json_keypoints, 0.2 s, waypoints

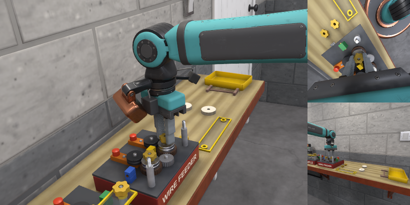R 442 -31 979, 0 0 -100, -89 46 0, 26. Camera 177 509 1350, 43 -80 -42, -90 -43 -9
{"arm": {"points": [442.5, -30.8, 1099.2, 462.5, -41.1, 979.2, 422.0, -20.1, 979.3]}}

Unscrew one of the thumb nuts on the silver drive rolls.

{"arm": {"points": [441.6, -30.4, 1099.2, 452.2, -29.4, 979.2, 432.3, -31.5, 979.1]}}
